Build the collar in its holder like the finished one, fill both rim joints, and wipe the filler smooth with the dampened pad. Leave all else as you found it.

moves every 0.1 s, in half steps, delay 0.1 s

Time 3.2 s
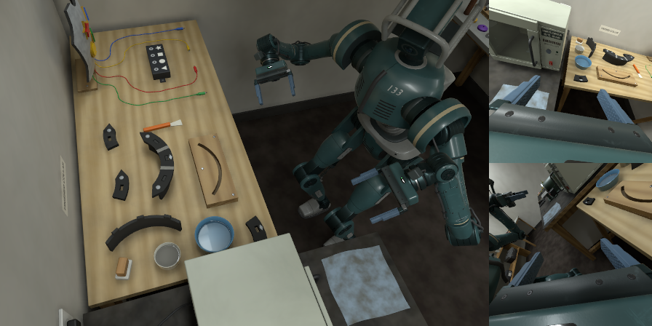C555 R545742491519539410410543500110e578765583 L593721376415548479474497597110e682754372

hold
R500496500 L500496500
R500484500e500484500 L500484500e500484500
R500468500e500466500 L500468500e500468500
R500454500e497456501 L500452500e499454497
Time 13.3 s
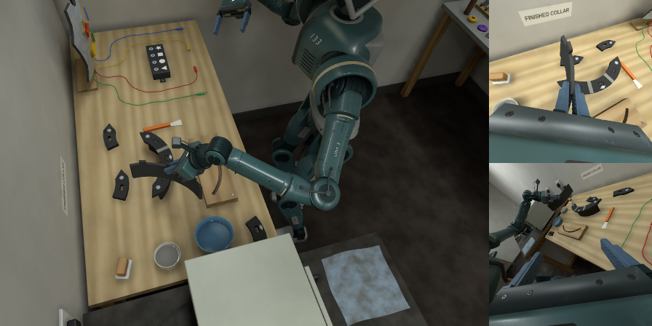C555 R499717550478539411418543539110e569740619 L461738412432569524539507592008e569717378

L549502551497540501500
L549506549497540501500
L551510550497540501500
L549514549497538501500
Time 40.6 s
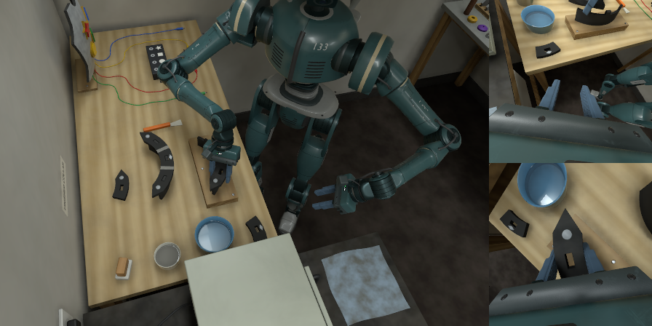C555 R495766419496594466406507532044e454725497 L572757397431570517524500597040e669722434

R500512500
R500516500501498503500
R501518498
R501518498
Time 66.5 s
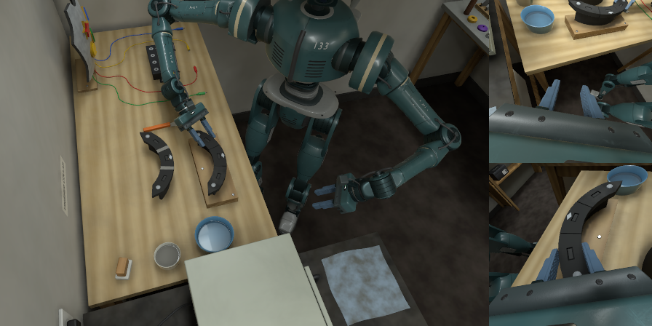C555 R483766458556564448432499426044e440702554 L572757398431570517525501597040e669722434

R501510498502500501500
R500496500
R501494498500500500500
hold
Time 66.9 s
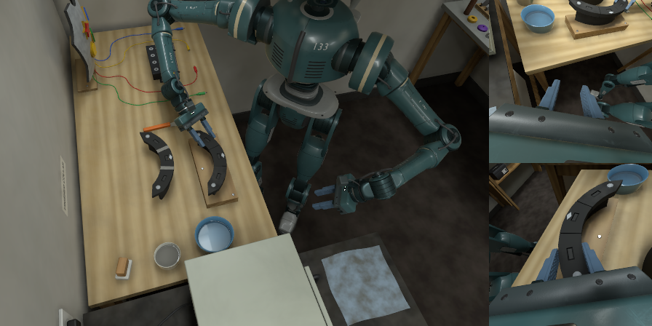C555 R483766458556564448432500426044e440702554 L572757397431570517524500597040e669722434

hold
hold
R500498500498500499520
R500496500
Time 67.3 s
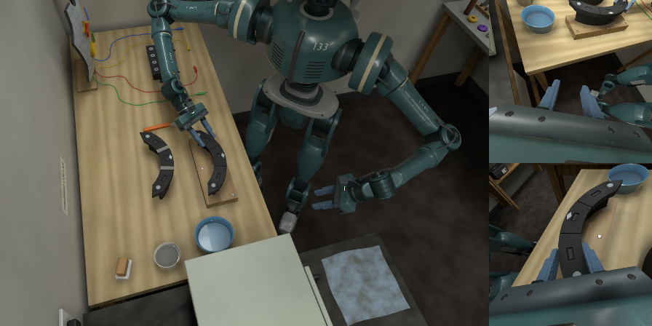C555 R483766458556564448432500426044e440702554 L572757397431570517524500597040e669722434

R500476500
R500454500
R498452504
R499466502
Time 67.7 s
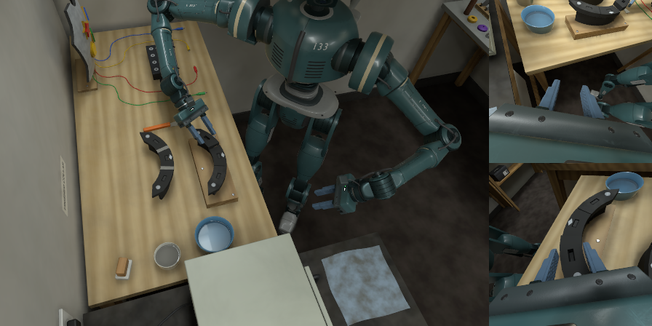C555 R483760458556564448432499426052e440700555 L572757397431570517525500597040e669721434

R498482499
R500494500
hold
hold
R486482511504490506491
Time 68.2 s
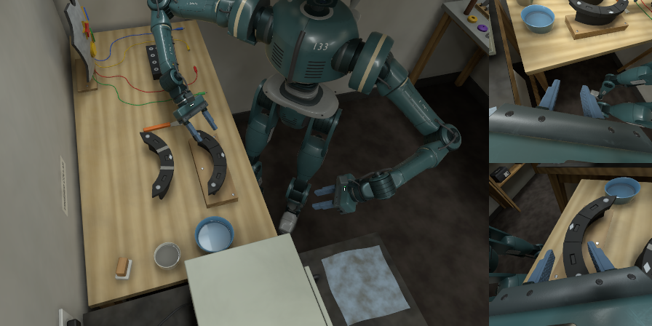C555 R483756458556564448432500426064e440698556 L572757397431570517524500597040e669721434

R469464523510480512478
R459464529513472515500
R455476532512470517500
R453484532509468518500
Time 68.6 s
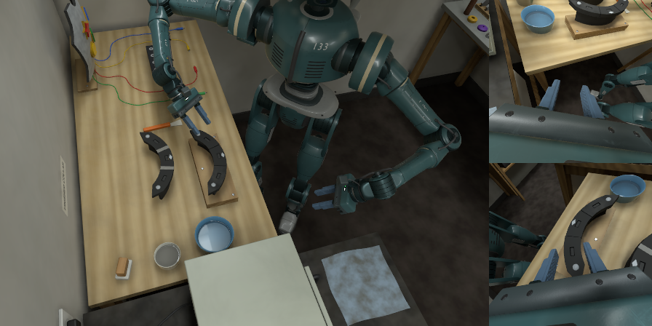C555 R477750463558572461444500417042e440695557 L572757397431570517524500597040e669721434

R451488532509468518500
R453494532511468519500
R451498532508468520500
R451502532505468521500
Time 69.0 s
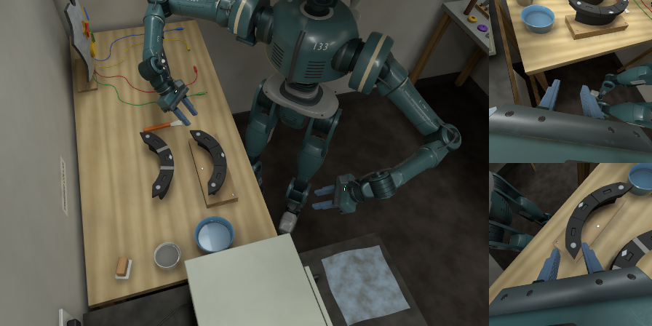C555 R468747469556580477463500407042e440695555 L572757397431570517524500597040e669721434

R451506532505468521500
R449508531505468521500
R450512529503468521500
R450518529503468521500
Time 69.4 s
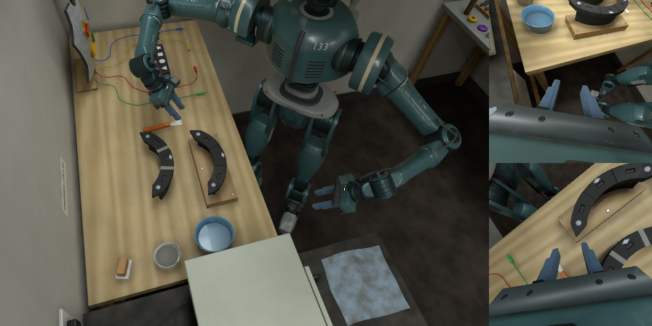C555 R456748477545589495489500401042e439696554 L572757397431570517524500597040e669721434

R450522529501468521500
R450530529498468521500
R449540531498468521500
R450556529497468521500
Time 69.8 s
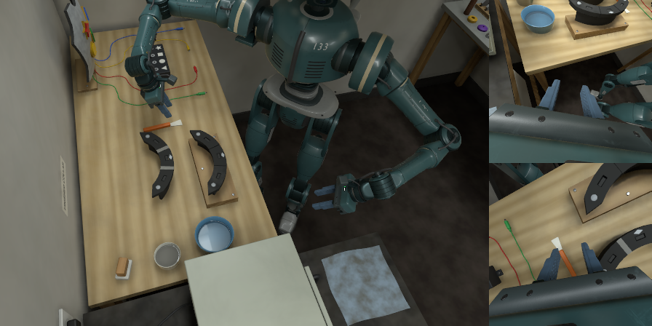C555 R446754483531595504513500401042e440695555 L572757397431570517524500597040e669721434

R452570525496470518500
R462582519497476516500
R473586514496484512500
R486572506497490505500
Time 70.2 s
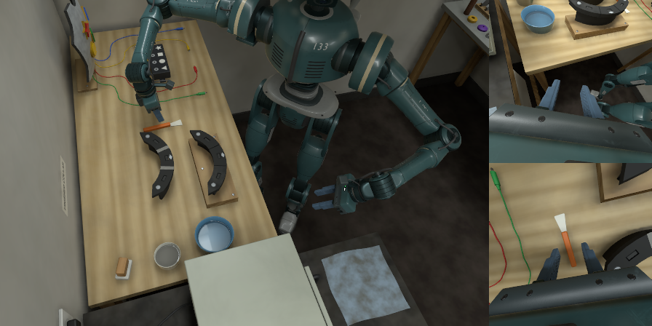C555 R437767488519598506531500405042e440696556 L572757397431570517524500597040e669721434

R494548504
R500524500
R500508500499500502500
hold
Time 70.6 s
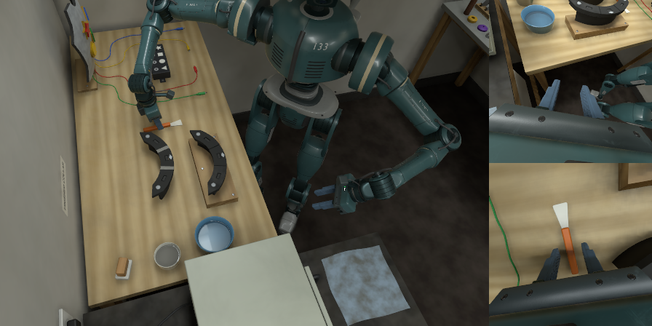C555 R435778489516598506535500406042e440700554 L572757397431570517524500597040e669721434

hold
R502514505500502500496
R505528509501502498492
R505530507
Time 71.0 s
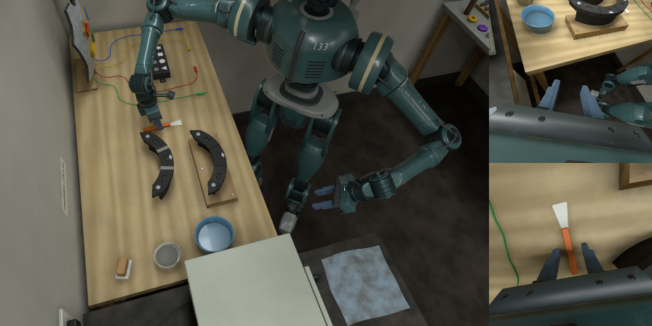C555 R435779489516599506535500406041e440700554 L572757397431570517524500597040e669721434

R504524504
R502514501
hold
hold
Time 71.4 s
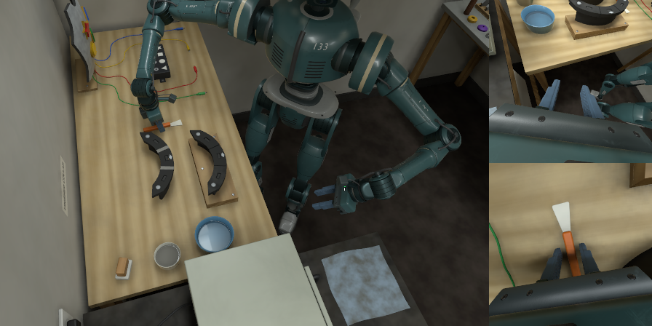C555 R436784490516598506534500406034e440701554 L572757397431570517524500597040e669721434

R500502500500500500466
hold
hold
hold
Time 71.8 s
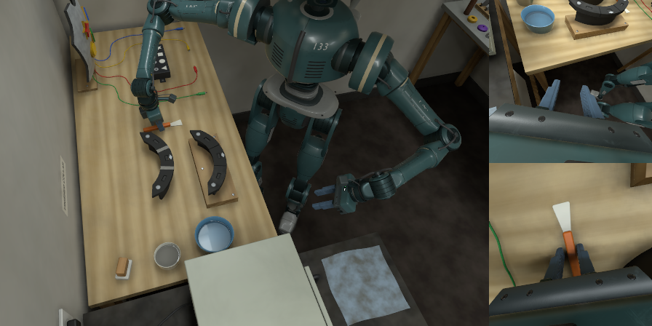C555 R436784490516598506534501406021e440701554 L572757397431570517525500597040e669721434

hold
hold
R501500498
R501480498
R501454498
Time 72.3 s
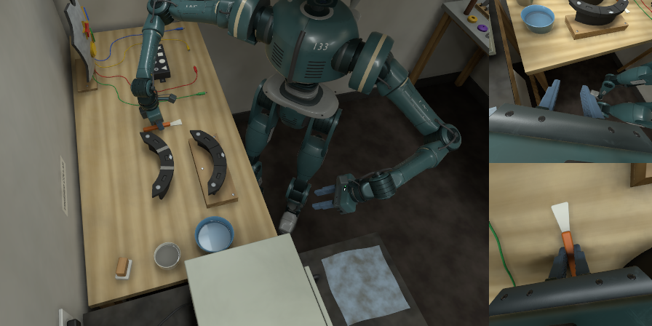C555 R436784490516598506534501406015e440701554 L572757397431570517524500597040e669722434

R498432499
R497422501
R498412499
R500412500502500501500
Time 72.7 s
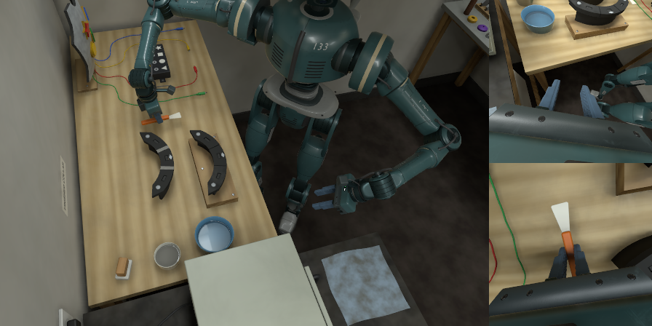C555 R436771490516599506534500406015e440696557 L572757397431570517524500597040e669721434

R500428500
R498450499
R498474499
hold
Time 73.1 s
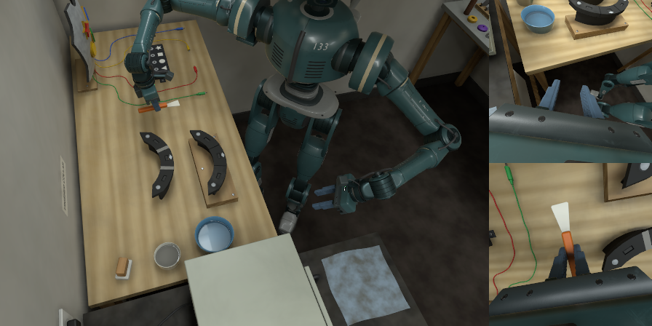C555 R436756490516599506534501406015e441692559 L572757397431570517524500597040e669721434

hold
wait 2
B501500501
B509503508
B523508522
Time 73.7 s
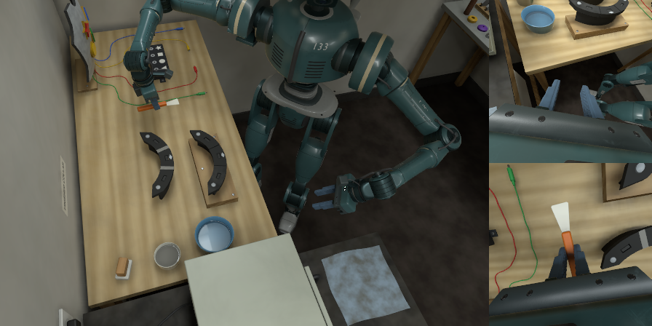C555 R436755490516599506534501406015e441692559 L572757397431570517524500597040e669721434

B537514536
B547518545
R502500496 B548519546
B542516541
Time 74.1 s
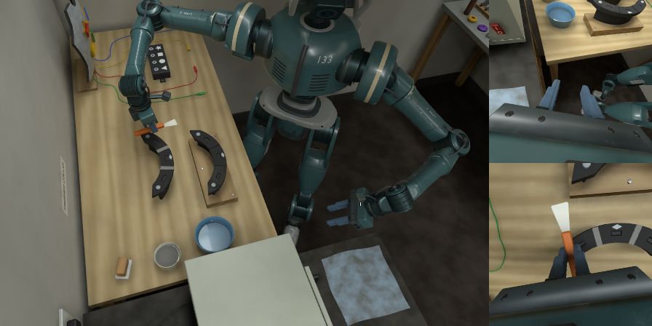C555 R438755453515598509546501411015e434692522 L585757378429570508512500599040e677721427

B528510528
B512504512
hold
hold
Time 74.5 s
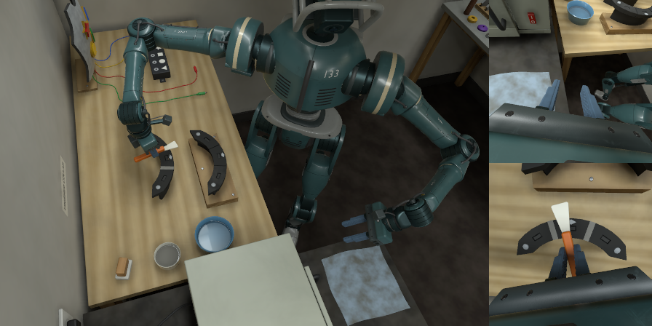C555 R440755438514598510550501414015e433692507 L590757371429570505507500600040e680722424

hold
hold
hold
hold
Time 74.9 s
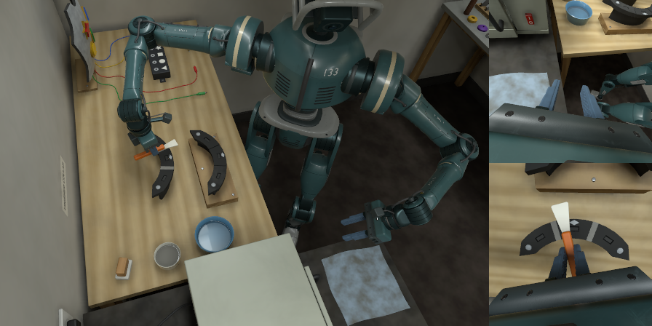C555 R440755439514599509550501414015e433692508 L590757371429570505507500600040e680722425

R504500488499516502500
R507502477498532504500
R508502470498538504500
R508502470498538504500
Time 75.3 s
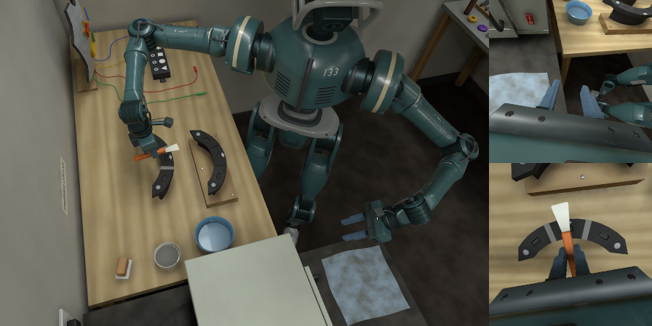C555 R441755435514599506534501406015e433694506 L590757371429570505507500600040e680721425

R508502470497538505500
R507500472497538505500
R507500472498538504500
R507502472498538504500
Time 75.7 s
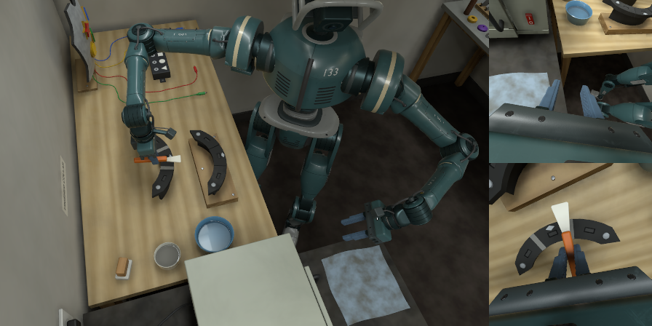C555 R443756429512599501506501400015e432696502 L590757371429570505507500600040e680721425

R507502472500538504500
R507502472500538504500
R507502472500538504500
R509502473500540504500
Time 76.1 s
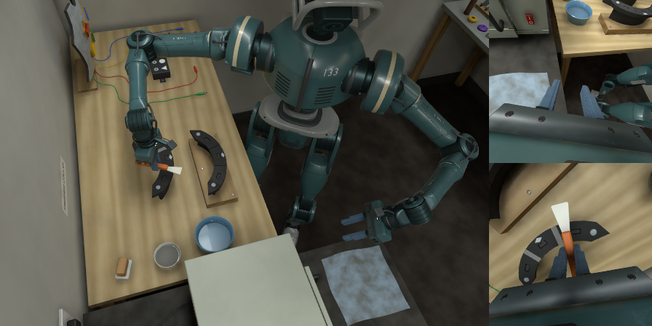C555 R444756424509600499481500402015e432698499 L590757371429570505507500600040e680721425

R507502472502540505500
R506502474502538505500
R506502474503538504500
R506502474501538503500
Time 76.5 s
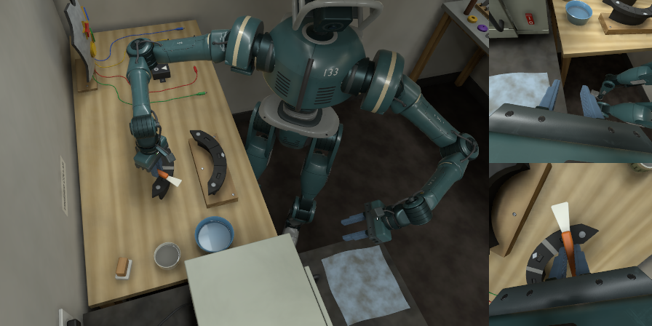C555 R446757418505600498454500411015e433702494 L590757371429570505507500600040e680721425

R509500473501538503500
R508500475503538504500
R508502475503538504500
R506502474503538504500
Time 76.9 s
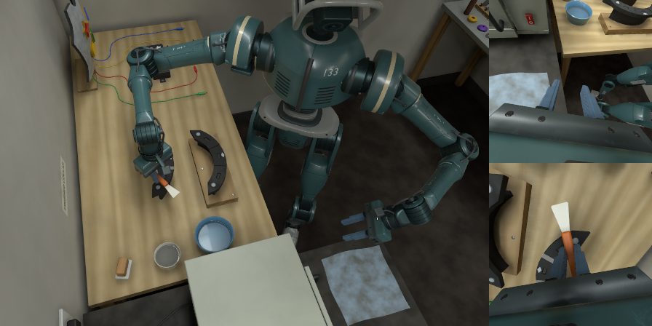C555 R447757413502600499431501428015e433705487 L590757371429570505507500600040e680721425

R506502474503538504500
R508502475504538504500
R509502473505540503500
R509502473504538502500
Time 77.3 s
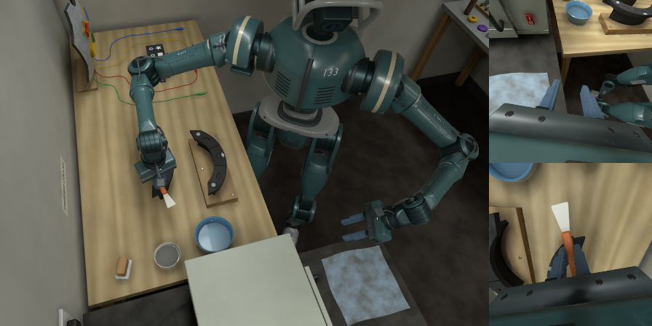C555 R449757406499600502411501454015e436709478 L590757371429570505507500600040e680721425

R508502475504538502500
R508502475504538502500
R508500475504538502500
R508502475504538502500
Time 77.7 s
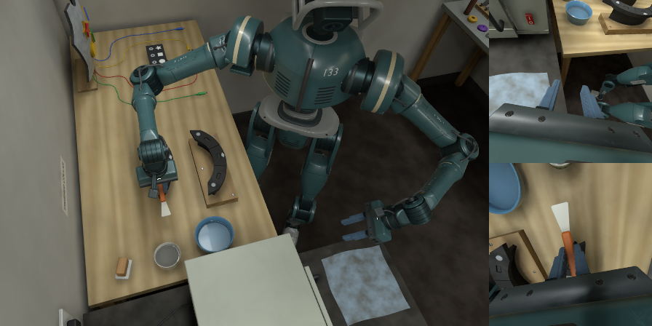C555 R451758401499600506402500480015e438711471 L590757371429570505507500600040e680721425

R508502475504538502500
R508502475504538500500
R509500473504538500500
R509500473504538500500
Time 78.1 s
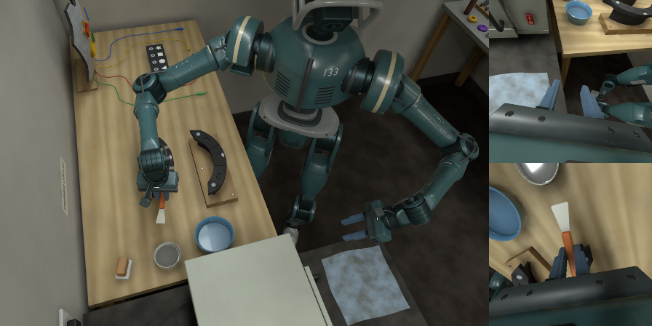C555 R452758396501600509400500505015e440713466 L590757371429570505507500600040e680721425

R510502476504538500500
R510502476503540499500
R509502473503538499500
R509502473504538497500
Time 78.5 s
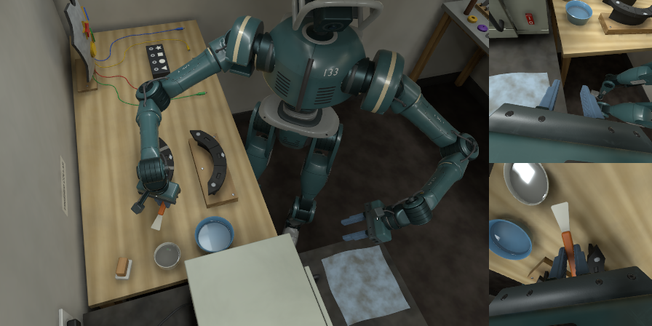C555 R454759390505599511407500537015e445714457 L590757371429570505507500600040e680721425

R511502474505538498500
R510502476504538497500
R511500474503538499500
R509500473504538497500
